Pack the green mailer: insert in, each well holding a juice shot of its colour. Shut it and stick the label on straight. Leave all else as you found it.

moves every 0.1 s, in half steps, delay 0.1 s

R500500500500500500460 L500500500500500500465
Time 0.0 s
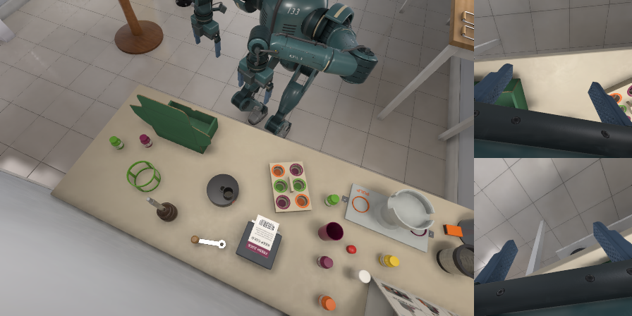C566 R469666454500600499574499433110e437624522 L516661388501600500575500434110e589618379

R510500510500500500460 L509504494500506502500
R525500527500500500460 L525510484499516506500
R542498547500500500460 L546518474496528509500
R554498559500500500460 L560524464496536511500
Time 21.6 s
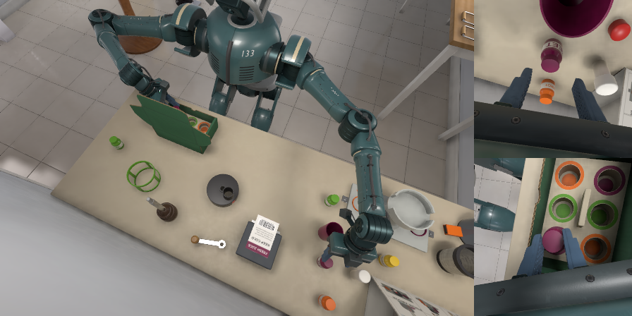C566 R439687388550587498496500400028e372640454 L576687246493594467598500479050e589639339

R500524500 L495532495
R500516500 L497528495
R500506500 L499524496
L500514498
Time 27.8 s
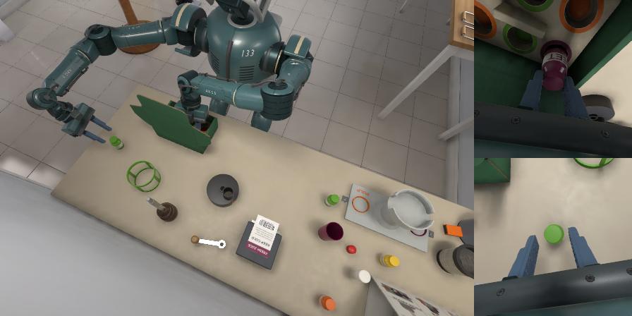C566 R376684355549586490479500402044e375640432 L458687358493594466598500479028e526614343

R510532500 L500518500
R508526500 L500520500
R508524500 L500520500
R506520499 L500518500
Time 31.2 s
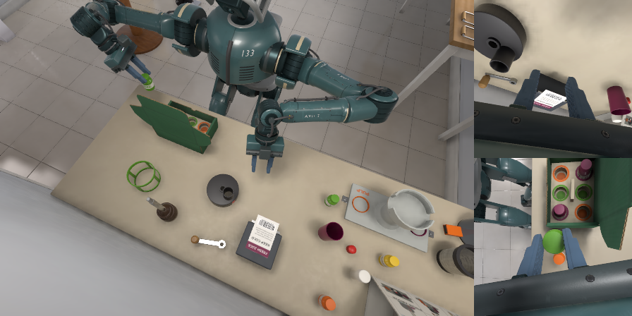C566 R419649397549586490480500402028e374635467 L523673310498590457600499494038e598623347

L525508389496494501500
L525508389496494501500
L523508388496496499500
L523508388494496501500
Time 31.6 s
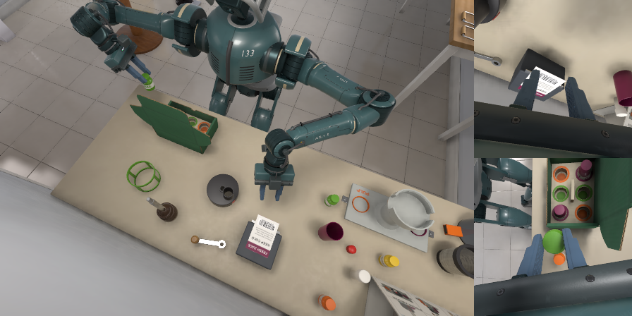C566 R419649397549586490480500402028e374635467 L529675287500590456600500498038e596625345

L521508390494496501500e467504480
L523508388496494501500e461502478
L521508388496494501500e452506475
L523510388496496501500e444512471
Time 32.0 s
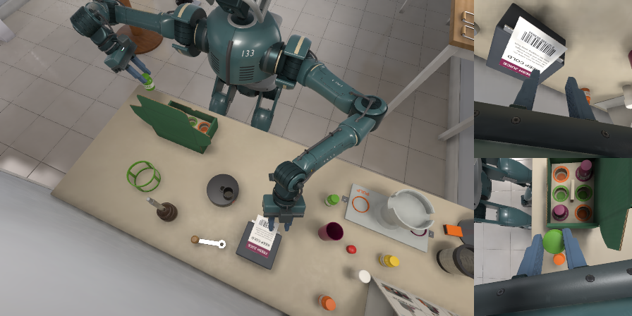C566 R419649397549586490480500402028e374635467 L535677264501588453600500502038e588627340

L520508394496496499500
R500500500 L519506400494496499500
L514506415496496501500
L508506436
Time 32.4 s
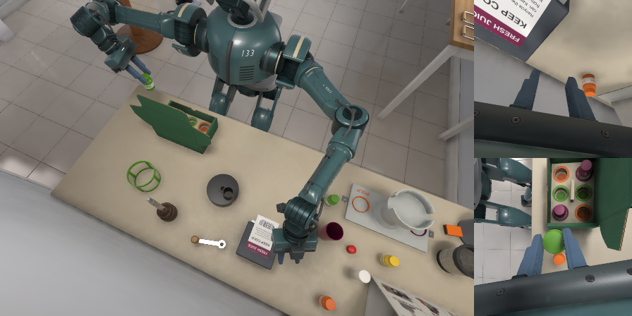C566 R419649397549586490480500402028e374635467 L541679242503587451600499505038e574631334

L501502462498498502500
hold
L496500497498500500500
hold
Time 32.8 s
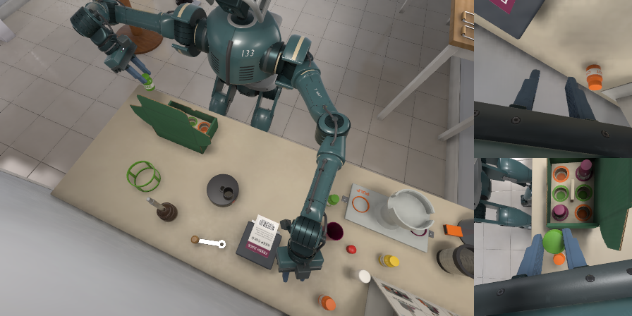C566 R419649397549586490480500402028e374635467 L542679236503587451600500506038e568633332

L498500500
hold
hold
B500504500
B500509499
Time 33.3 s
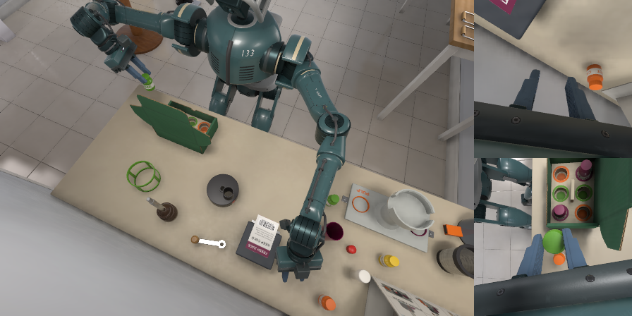C566 R419649397549586490480500402028e374635467 L542679236503587450600500506038e568633332

B500516499
B500522499
B500528499
B500532499
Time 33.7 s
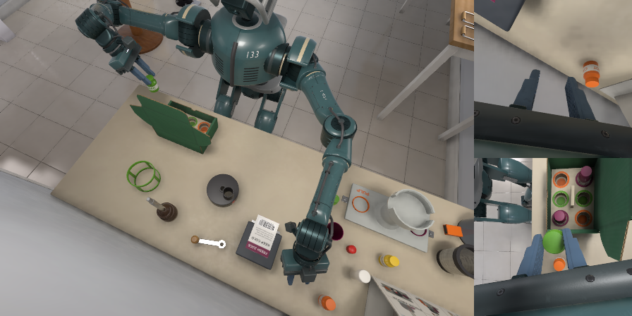C566 R426649394549586490479500402028e382635464 L548679233503587450600500506038e576633329

B500534499
B501535498
B501535498
B501533498
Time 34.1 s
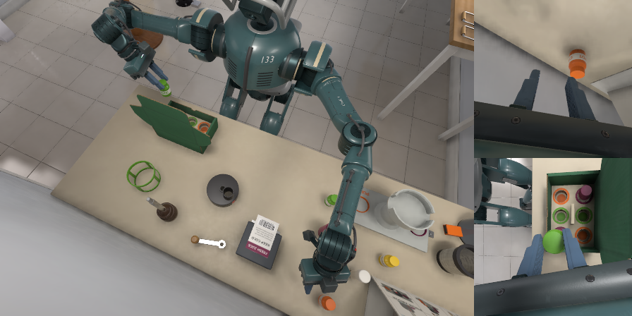C566 R439649388549586489479500402028e396635458 L560679226503587450600500505038e589633322

B500530499
B500527499
B500522499
B500516499
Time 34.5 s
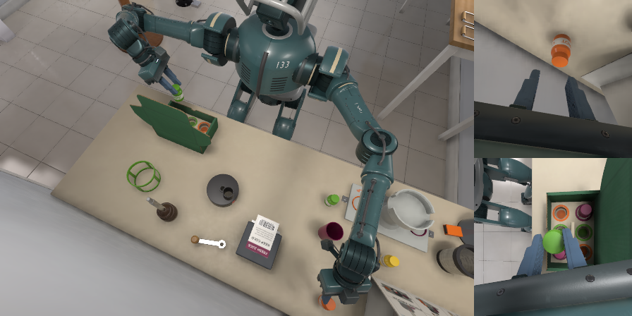C566 R451649383549586489479500402028e406635454 L571679221503587450600500505038e599633317

B500509500
hold
hold
hold
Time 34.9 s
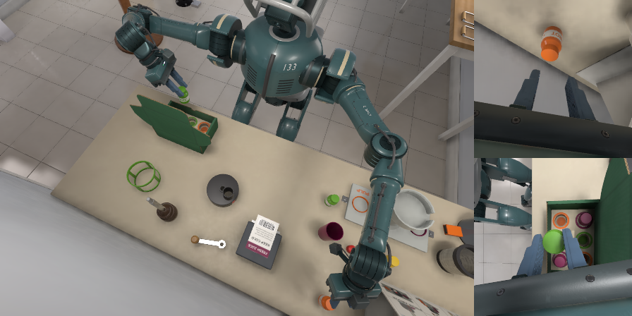C566 R454649382549586489479500402028e409635453 L574680220503587450600500505038e601633316

hold
hold
R500520500
R500542500
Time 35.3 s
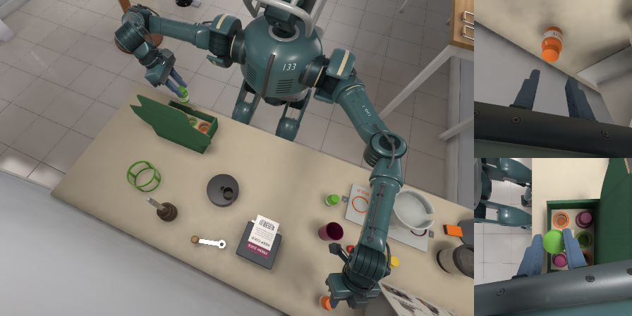C566 R453649382549586489478500402028e409636454 L574679220503587450600500505038e601633316

R500568500
R500584500
R500584500
R498576502
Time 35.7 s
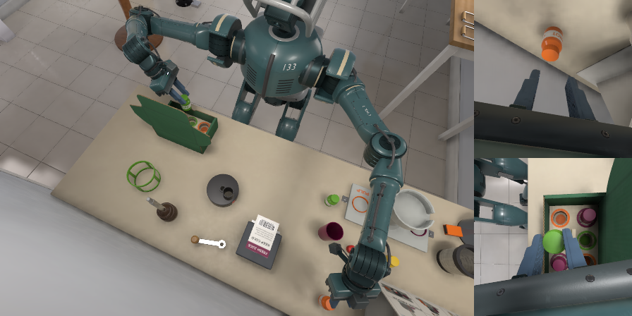C566 R453665382549586489478500402028e409640458 L574679220503587450600500505038e601633316

R498568502
R500562500
R500550500
R500536500
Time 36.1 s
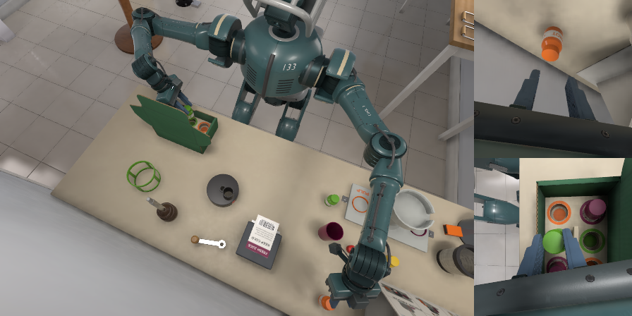C566 R453679382549586489478500402028e410642461 L574679220503587450600500505038e601633316

R500518500
R500506500
hold
hold
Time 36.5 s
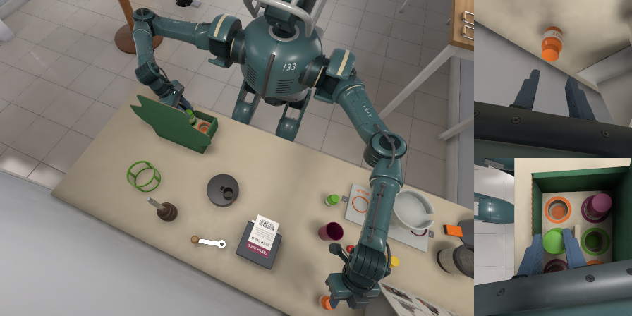C566 R453682382549586489478500402028e410643461 L574679220503587450600500505038e601633316

R500508500 L497518495500500500506
R500518500 L494536491
R500524500500498500500 L492546490
R500524500 L492544490
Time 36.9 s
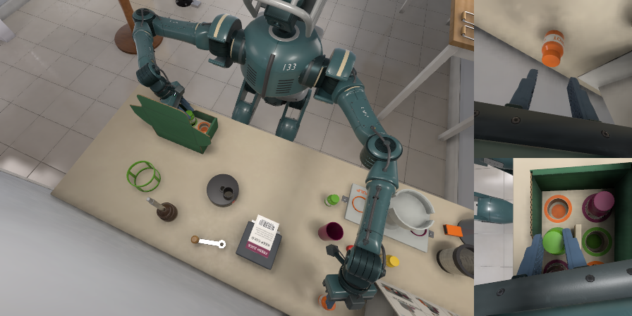C566 R453686382549586489479500402028e410643461 L573686218503587451600500505044e599636315

R500526500 L496538491
R500526500 L498532491
R500516500 L501526494
L499522494
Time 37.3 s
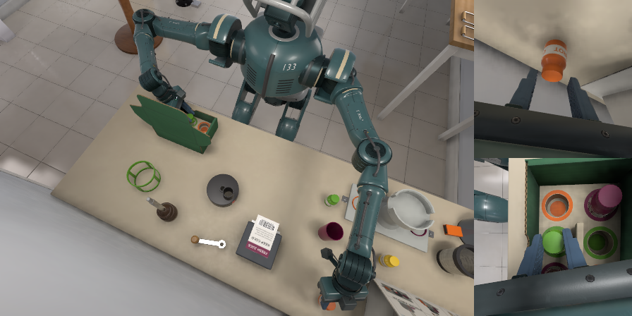C566 R453690382549586489479500402028e410644461 L572693217503587450600500505044e595641315

R500500500
L500504498
hold
hold
R500500500500500500510 L500500500500500500480
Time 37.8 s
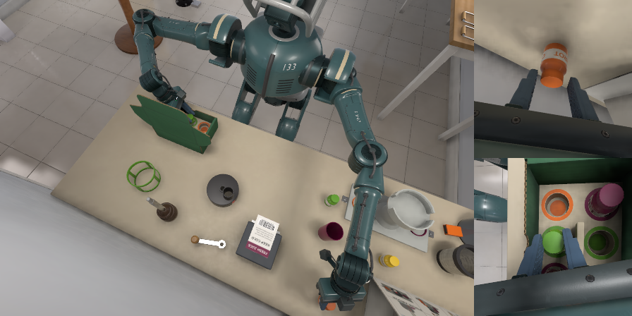C566 R453691382549586489479500402028e410644461 L572694216503587450600500505044e594642315

hold
hold
hold
hold
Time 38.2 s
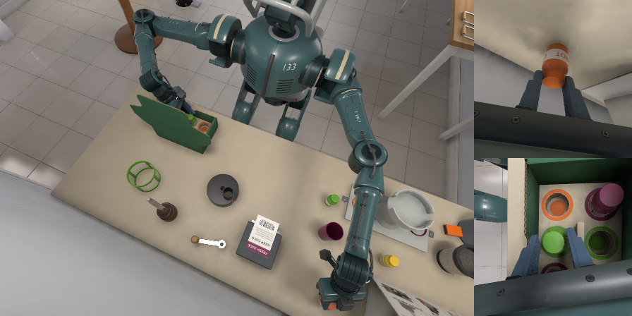C566 R453691382549586489479500402038e410644461 L572694216503587450600500505028e594642315

hold
R500496500 L500496500
R500486500 L497476504
R500472500 L494450509
R500460500 L480436531
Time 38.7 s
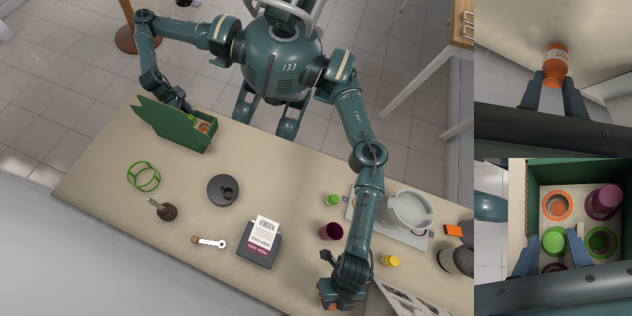C566 R453689382549586489479500402038e410643461 L572691216503587450600500505028e595639315

R498454498 L465436556e555444512
R500460500 L453446577
R500472500 L449456588
R500486500 L444462593
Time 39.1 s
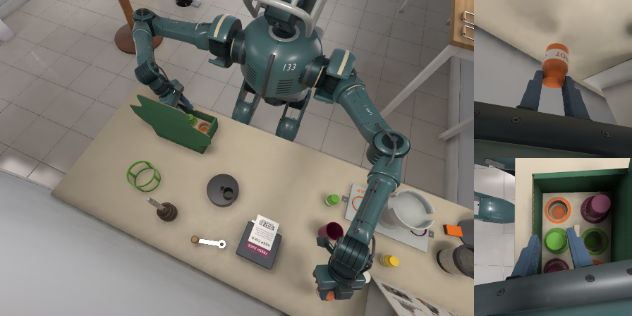C566 R453680382549586489479500402038e410642460 L564679229503586450600500505028e607629318

R500494500 L444464593
L442464593e512466512
L442466593e502464511
L441468595
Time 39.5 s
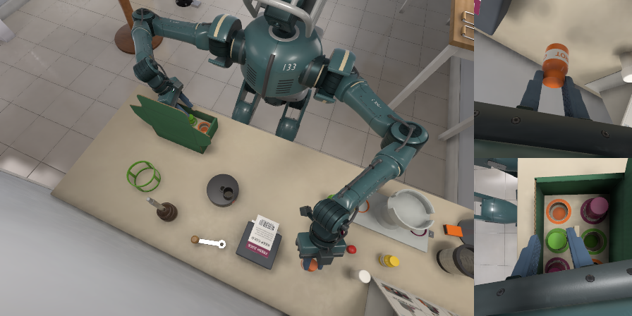C566 R453679382549586489479500402038e410642460 L552671248503586450600500505028e610622321

L442470593
L442474593
L439476594e475470505
L441480597
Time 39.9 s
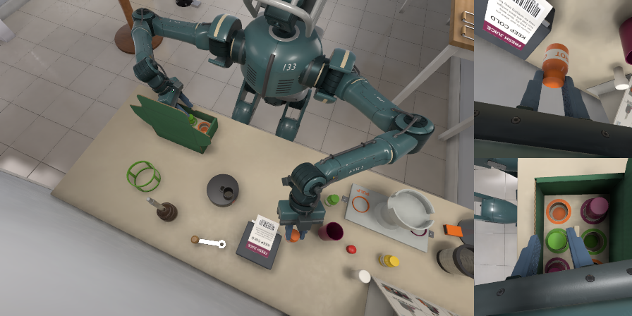C566 R453679382549586489479500402038e410642460 L539665268503587450600500505028e607616322

L441484595
L442488591
L448492584
L459498566e462480505
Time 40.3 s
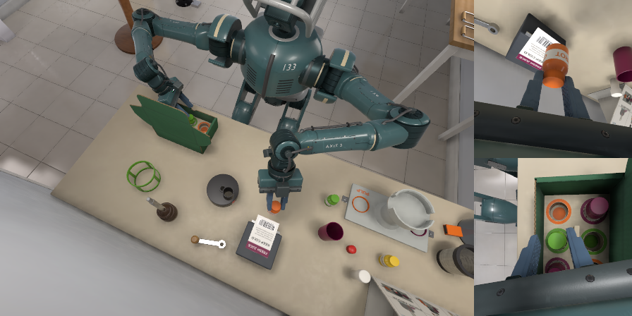C566 R453679382549586489479500402038e410642460 L527662287503587450600500505028e599611322

L473500546
L485500524
hold
hold
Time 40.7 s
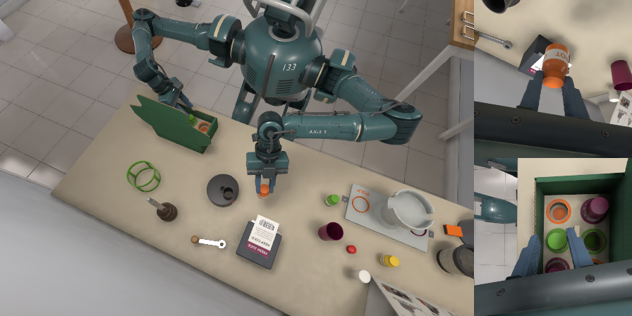C566 R453679382549586489479500402038e410642460 L521661295503587450600500505028e595609323

hold
B499499500
B497496500
B494491500
B490486500
